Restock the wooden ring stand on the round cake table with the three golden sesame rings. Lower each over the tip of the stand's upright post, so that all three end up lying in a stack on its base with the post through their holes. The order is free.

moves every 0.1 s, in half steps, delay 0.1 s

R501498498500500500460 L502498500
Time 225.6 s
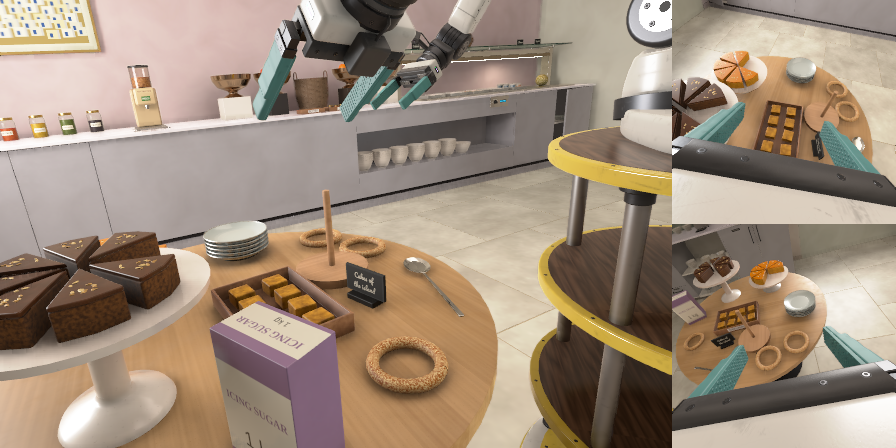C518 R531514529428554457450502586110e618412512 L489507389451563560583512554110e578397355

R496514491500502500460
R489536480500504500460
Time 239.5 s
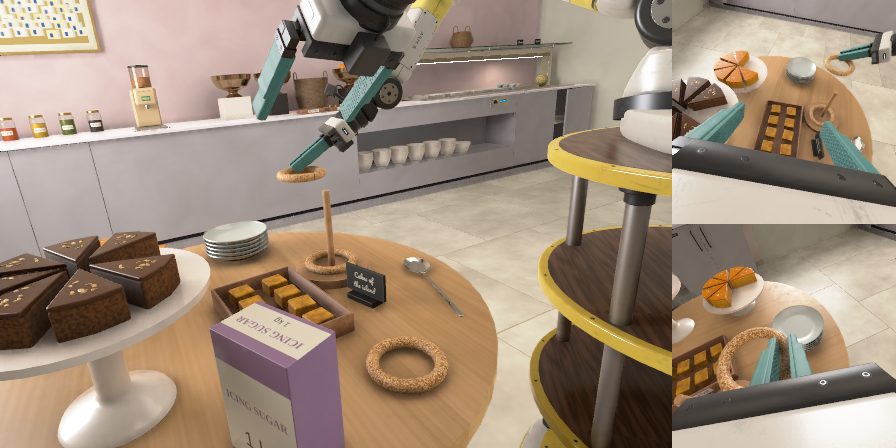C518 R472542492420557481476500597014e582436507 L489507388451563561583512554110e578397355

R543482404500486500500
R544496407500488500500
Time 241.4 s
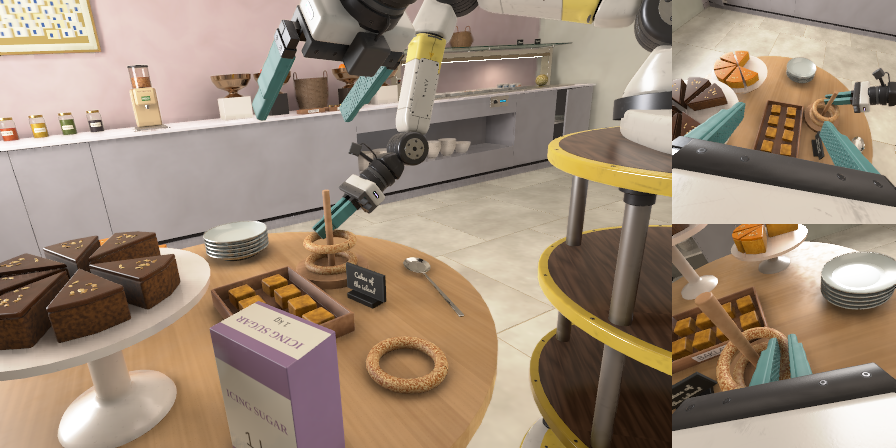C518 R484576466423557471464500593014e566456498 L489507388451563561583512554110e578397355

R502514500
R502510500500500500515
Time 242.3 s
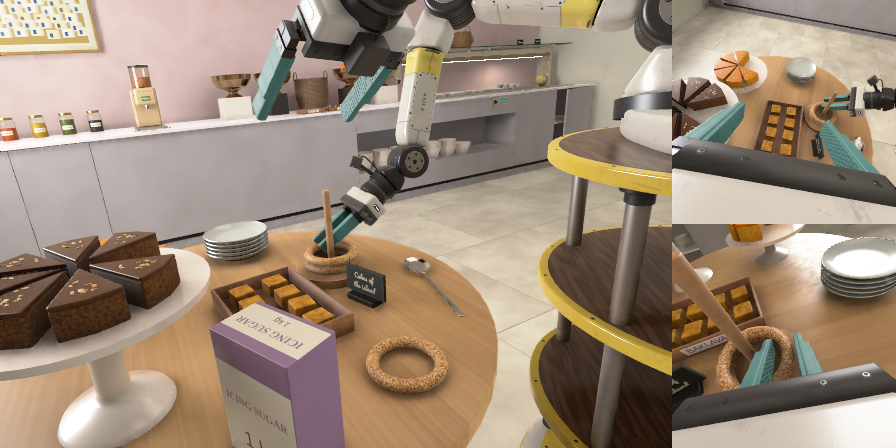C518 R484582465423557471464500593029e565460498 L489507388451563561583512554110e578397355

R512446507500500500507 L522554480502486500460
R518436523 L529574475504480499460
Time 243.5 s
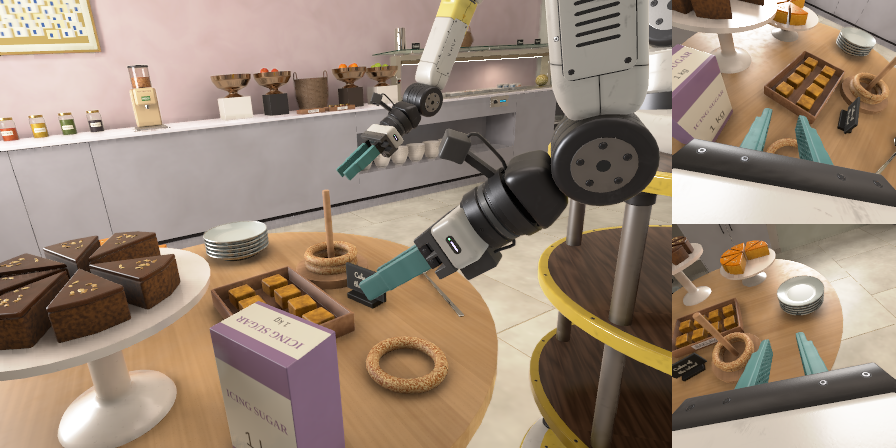C518 R500550502423557471465500594036e593434515 L508561370431560539551503586036e547430344

L533586467504478499500
R502498500 L527574475504482499500
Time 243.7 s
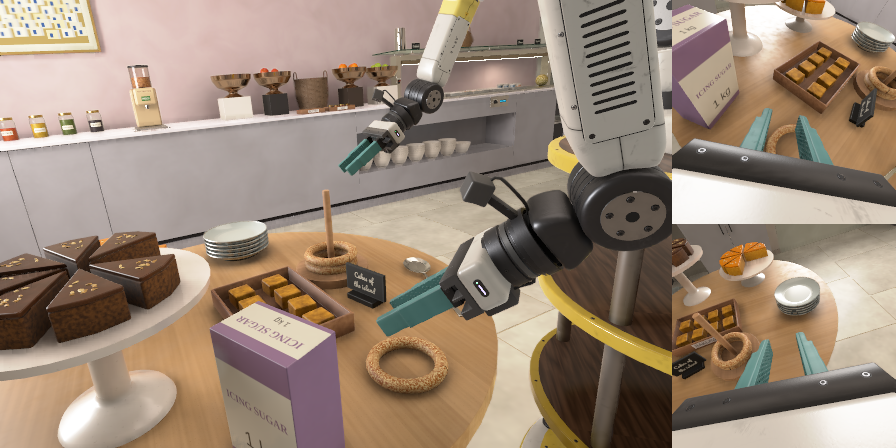C518 R501549504423557471464500593036e595433516 L511571367428560534543502590036e542442340

L521554483502486500500
L512528489
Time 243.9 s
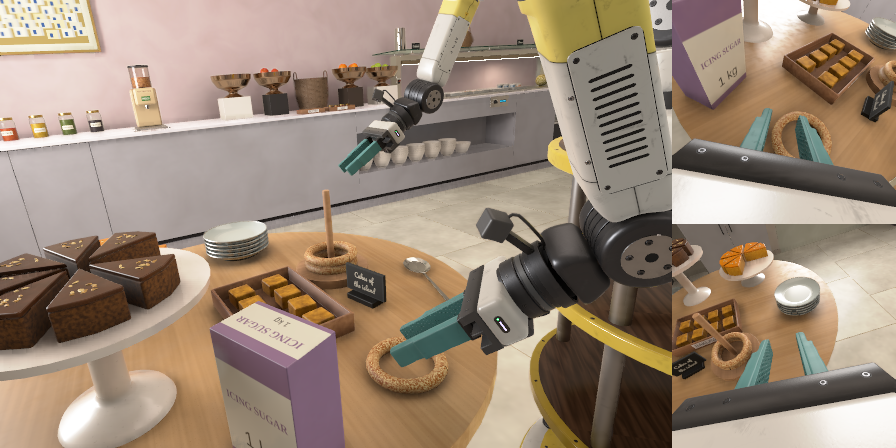C518 R501549504423557471464500593036e595433516 L514579364426560530537500593036e538453337

hold
R502500500
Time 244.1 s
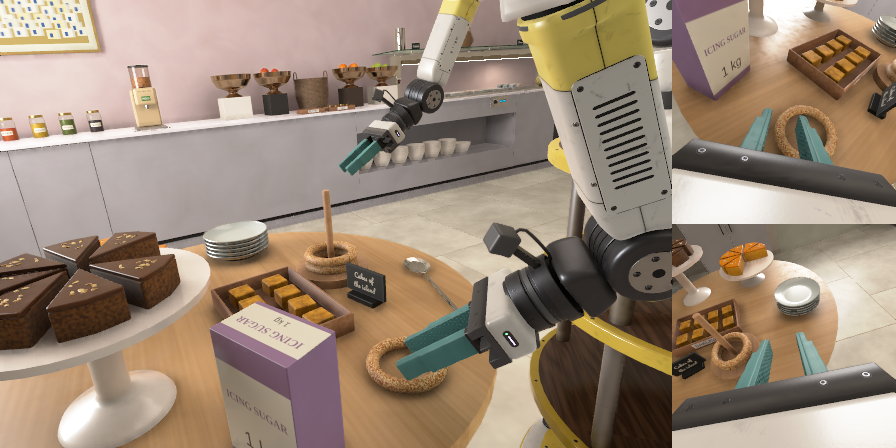C518 R501549504423557471464500593036e595432516 L515581363425560529536500593036e538458336

L502498500
hold
hold
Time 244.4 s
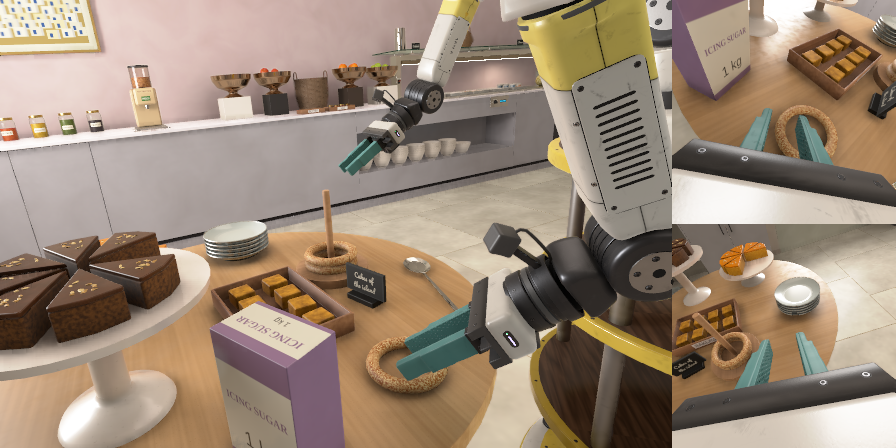C518 R501549504423557471464500593036e595433516 L515581363425560528536500593036e538457336

L502498500
hold
L502498500
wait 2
L491510506
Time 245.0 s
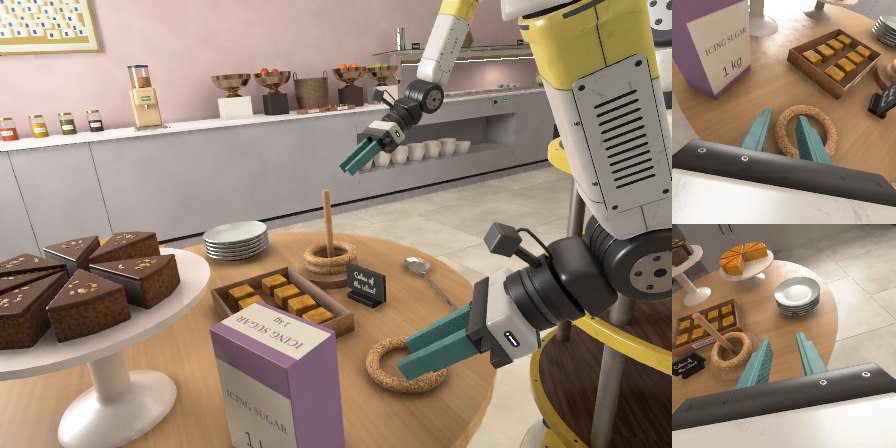C518 R501549504423557471464500593036e595433516 L515581363425560528536500593036e538457336

L480522513
L480526513
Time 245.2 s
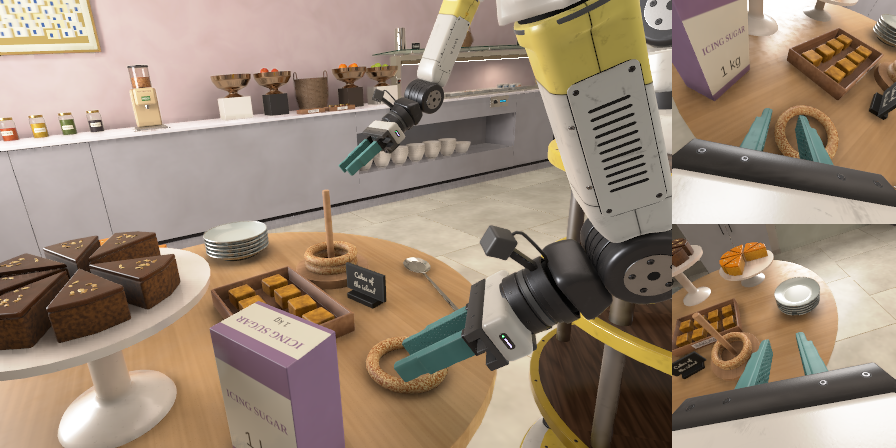C518 R501549504423557471464500593036e595433516 L513582364425560529536500593036e537458336

L488526509500500500495
L493528504
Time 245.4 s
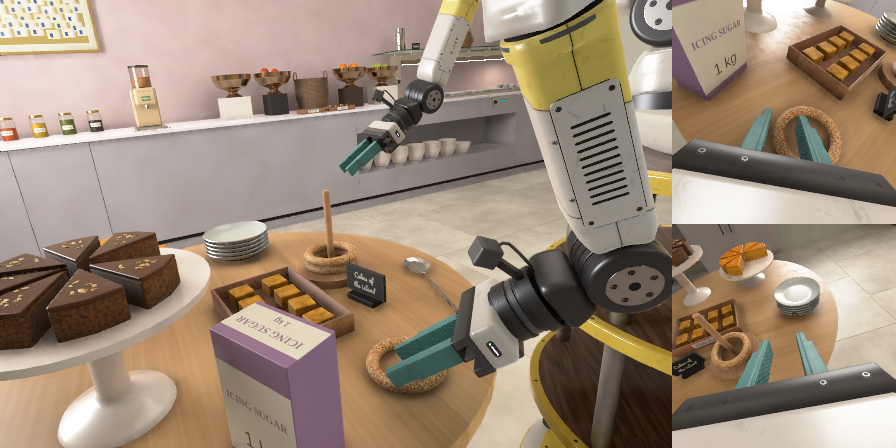C518 R501549504423557471464500593036e595433516 L511585365425560529536500593036e536461338

L497526503
L498514500
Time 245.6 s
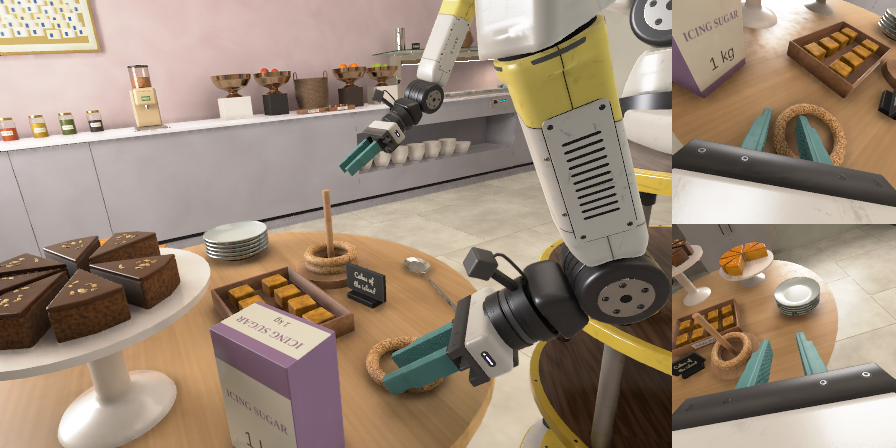C518 R501549504423557471464500593036e595433516 L510589366425560529536500593032e535464338

hold
hold
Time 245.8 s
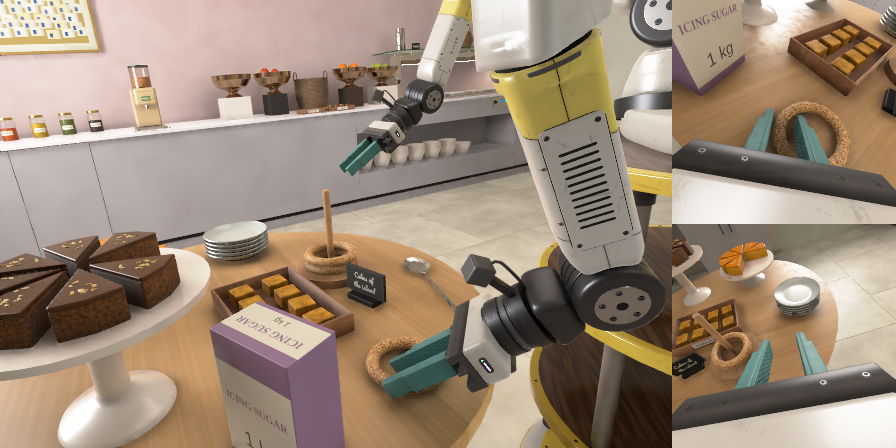C518 R501549504423557471464500593036e595433516 L510590366425560529536500593031e535466338

L502498500500500500495
hold
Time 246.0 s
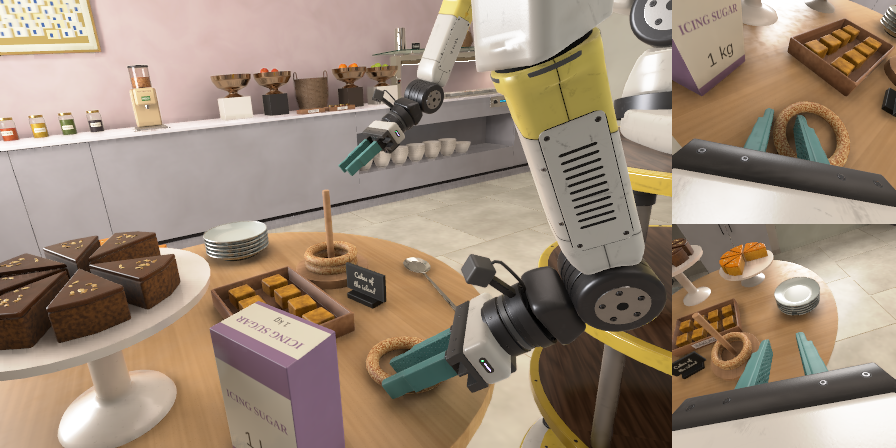C518 R501549504423557471464500593036e595433516 L510590366425560529536500593026e535466338

L502498500500500500495
hold
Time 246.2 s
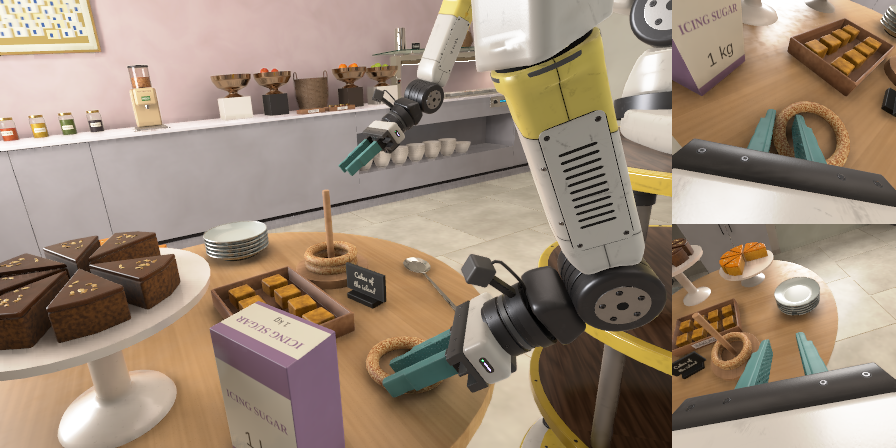C518 R501549504423557471464500593036e595433516 L510590366425560529536500593022e535466338

L502500500500500500495
hold
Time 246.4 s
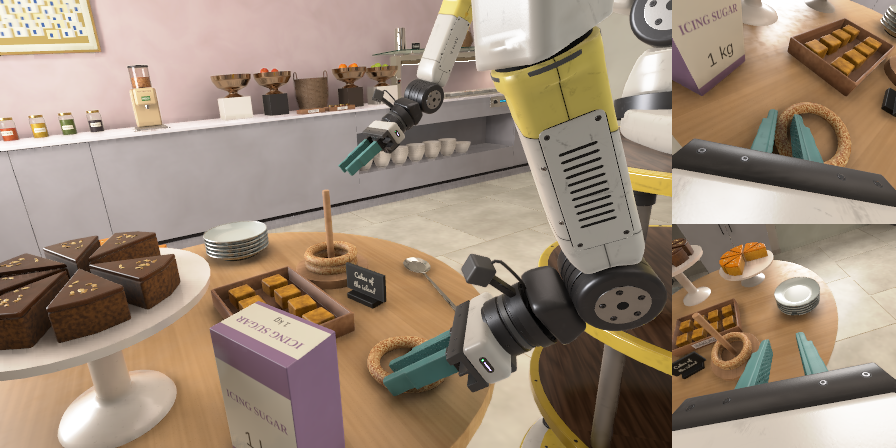C518 R501549504423557471464500593036e595433516 L510590366425560528536500593021e535466338

L500500500500500500495
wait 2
L500470500
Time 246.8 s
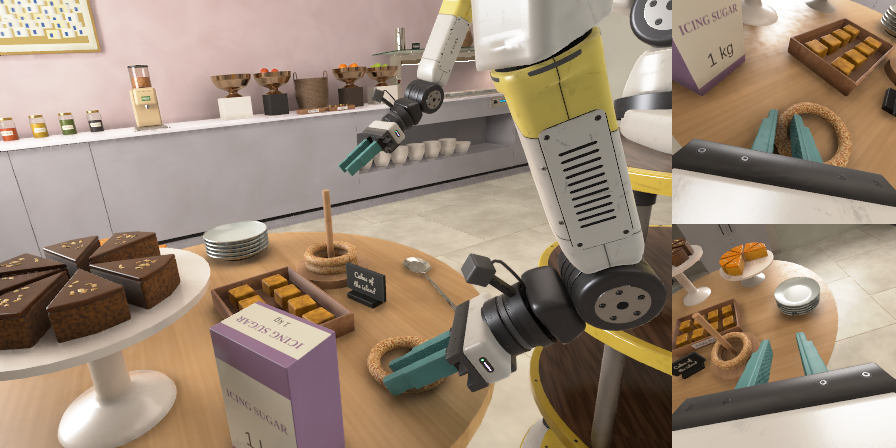C518 R501549504423557471464500593036e595433516 L510590366425560528536500593021e535466338

L499438504
L496416517500504500500
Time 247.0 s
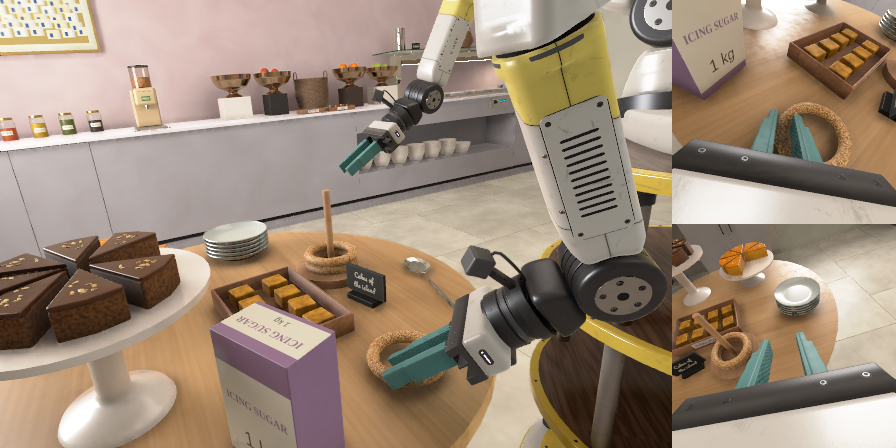C518 R501549504423557471464500593036e595433516 L510586366425560528536500593021e535463339

L489410533500508500500
L484414553502512500500
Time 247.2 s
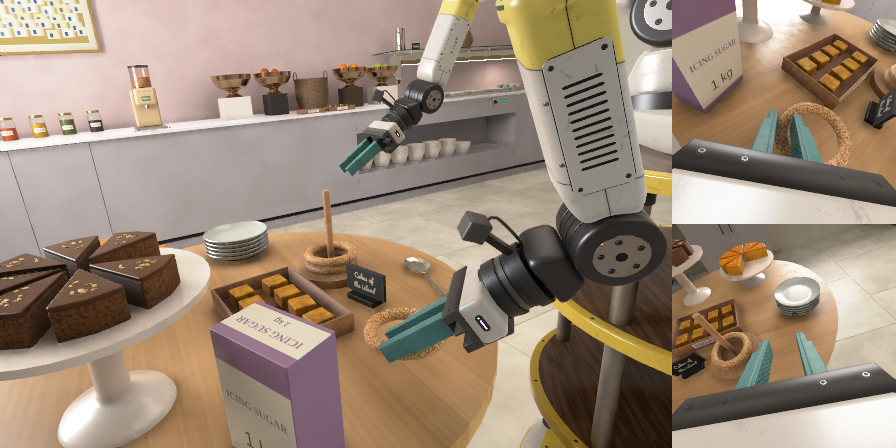C518 R501549504423557471464500593036e595433516 L509576368426560530537500593021e537454340

L479422567502516500500
L476426571500518500500
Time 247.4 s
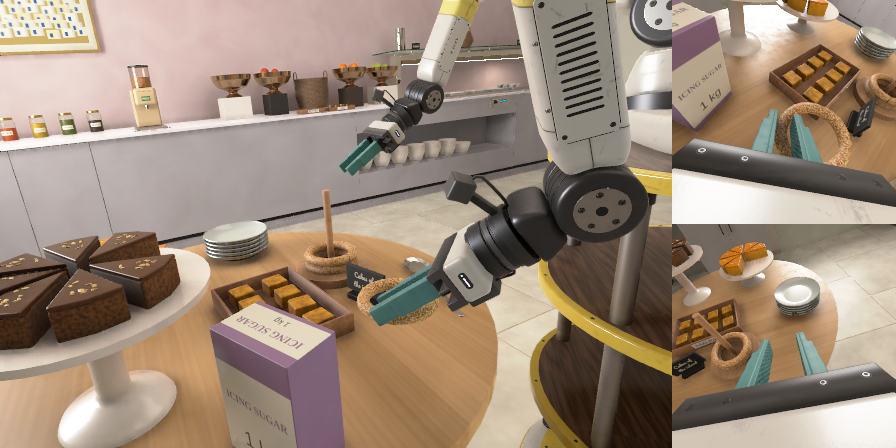C518 R501549504423557471464500593036e595433516 L507567375428560534542500591021e540443344

L476426571500518500500
L476428571500518500500
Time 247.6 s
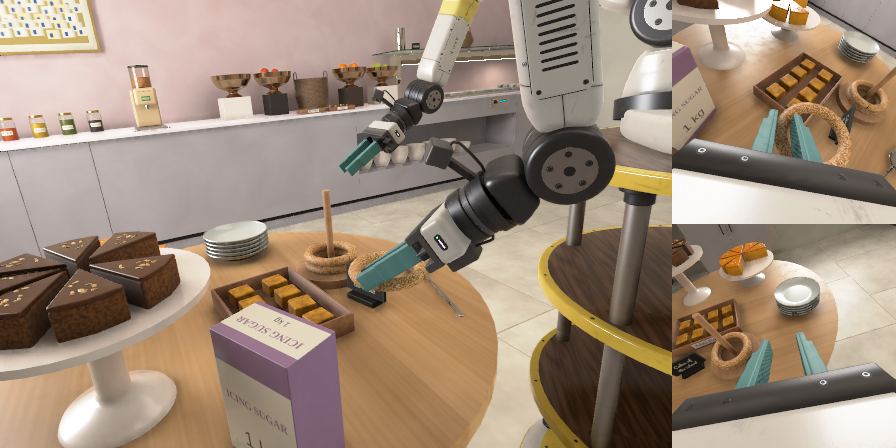C518 R501549504423557471464500593036e595433516 L504559383430561538548500588021e543433349

L476428573500518502500
L475434578502518501500
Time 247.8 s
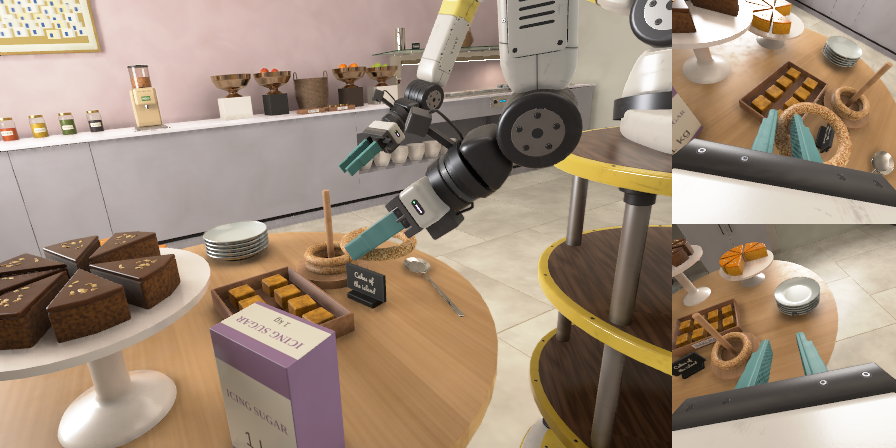C518 R501549504423557471464500593036e595433516 L501552391433561543554500584021e547425354

L474442580502518500500
L471452585500518500500
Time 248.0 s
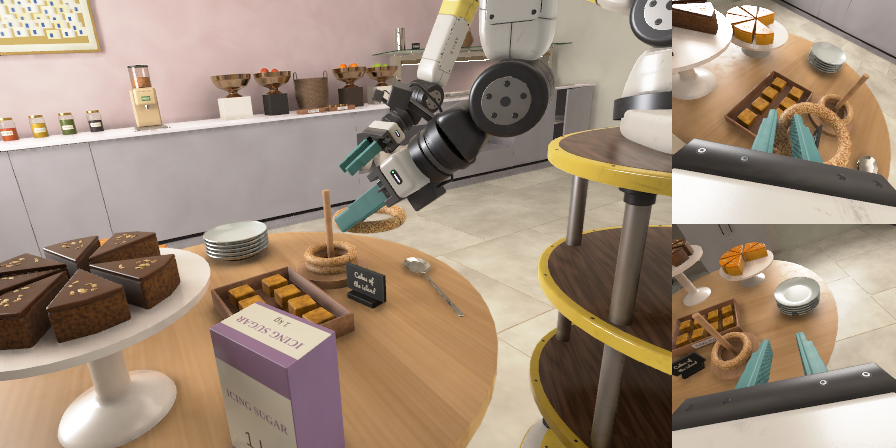C518 R501549504423557471464500593036e595433516 L498545400436560548560500580021e552418358

L468462592500518500500
L467478596500518500500
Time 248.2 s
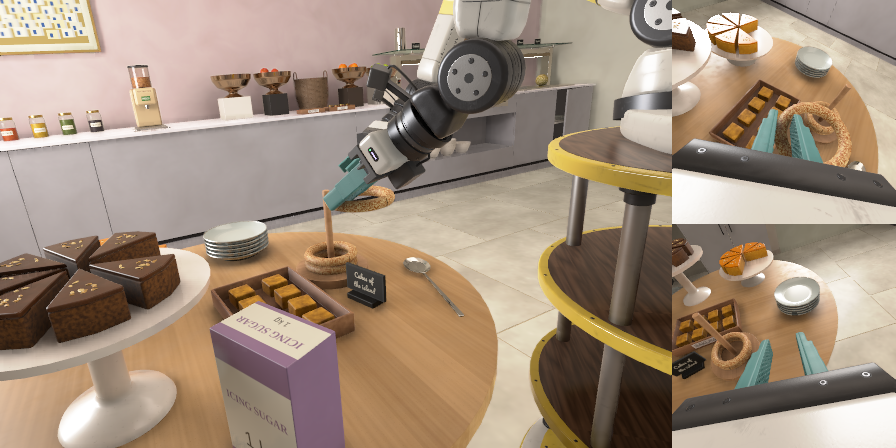C518 R501549504423557471464500593036e595433516 L495540410440560552565500576021e554414361

L467490596500518502500
L467498596502518501500
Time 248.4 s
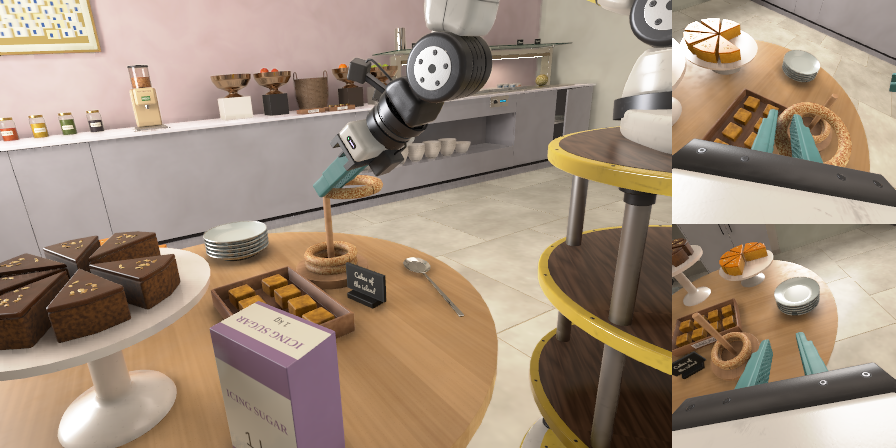C518 R501549504423557471464500593036e595433516 L490538423444560557571500570021e554414367

L469500596502516500500e473528527
L469500596500516500500e473530527
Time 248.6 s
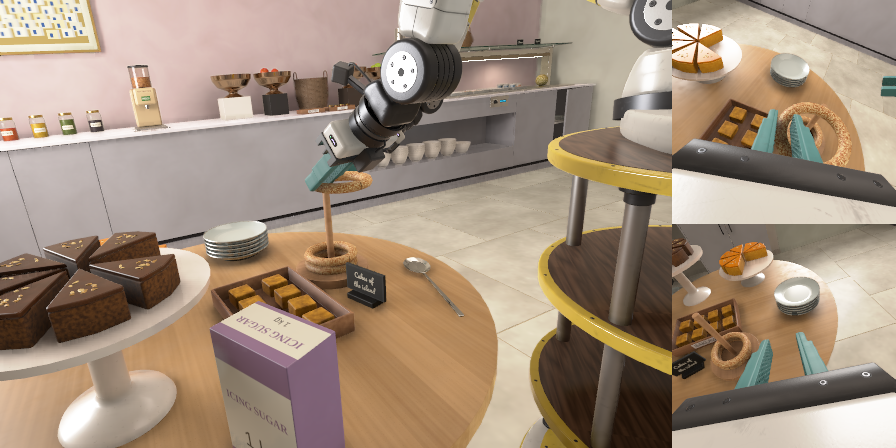C518 R501549504423557471464500593036e595433516 L487538431447560560575500566021e552416369

L468502592500516500500
L475502578500514500500
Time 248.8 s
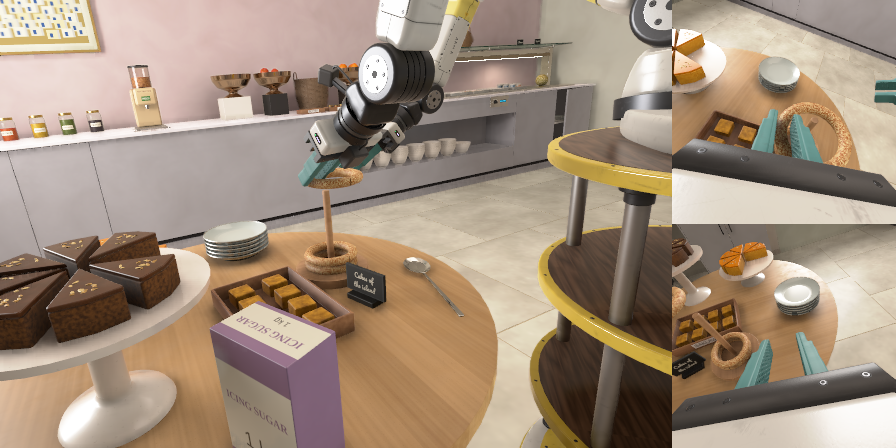C518 R501549504423557471464500593036e595433516 L483539442451560563579500562021e550419372

L483500558500510500500
L490498529
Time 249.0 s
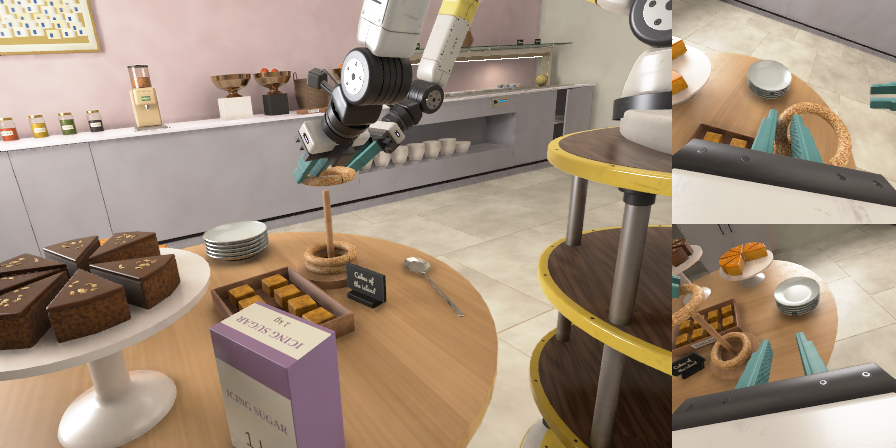C518 R501549504423557471464500593036e595433516 L481539450454561565582500558021e547422375

L497498507502502501500
hold
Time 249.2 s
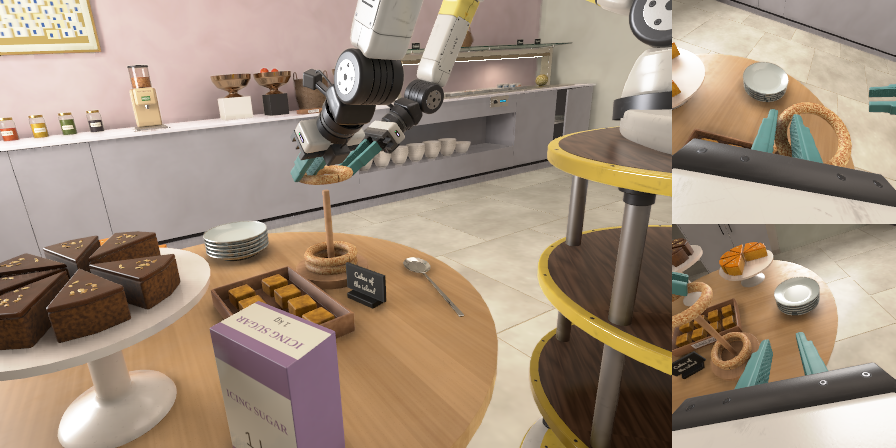C518 R501549504423557471464500593036e595433516 L480539452455561566582500557021e546423376

hold
L501524498
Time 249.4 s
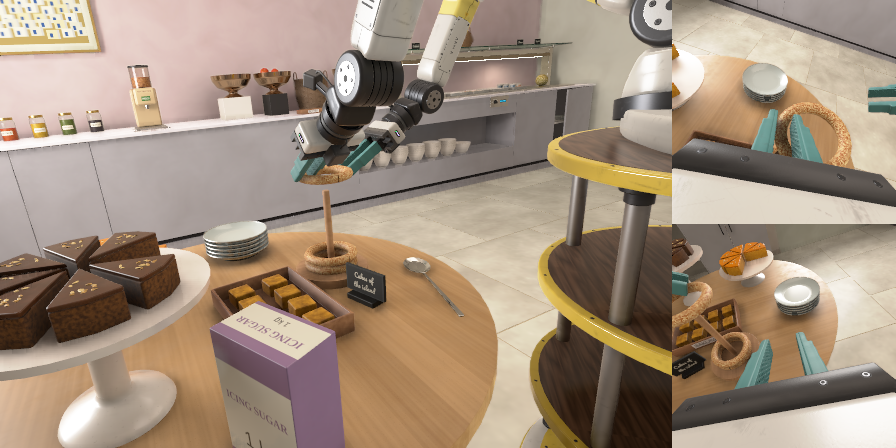C518 R501549504423557471464500593036e595433516 L480539452455560566583500556021e546424376

L501554498
L501576498
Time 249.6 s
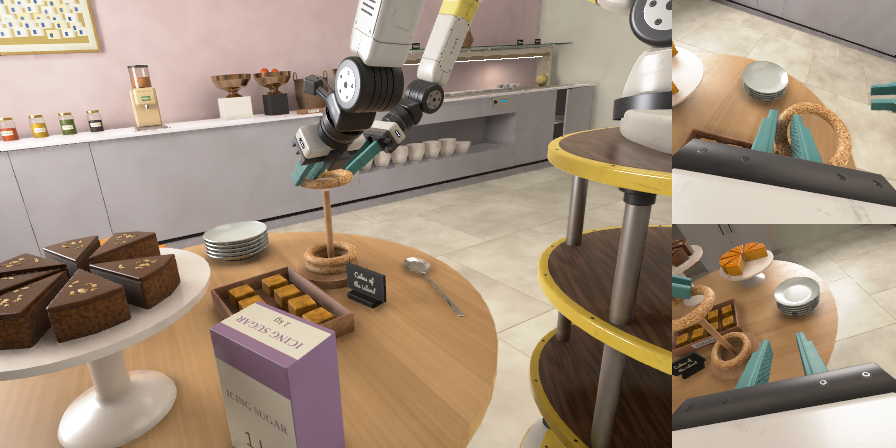C518 R501549504423557471464500593036e595433516 L480545452455560566583500556021e543428377

L501586498
L501592498
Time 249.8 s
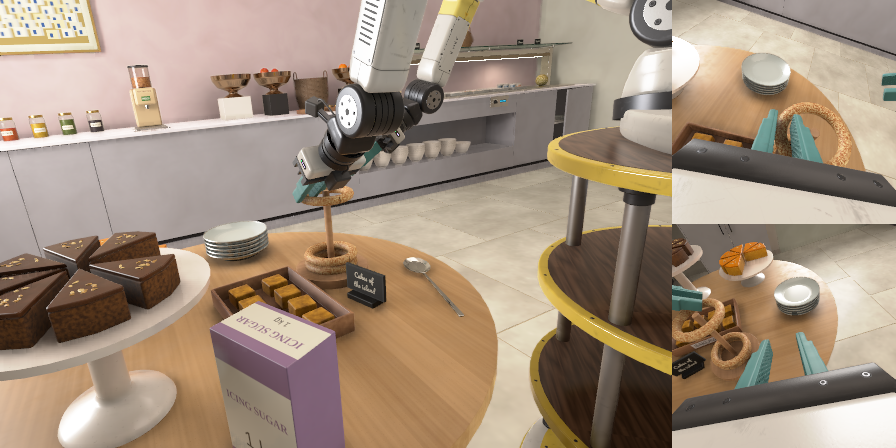C518 R501549504423557471464500593036e595433516 L480552452455560566583499556021e541431379

L501590496
L501578496e472570511
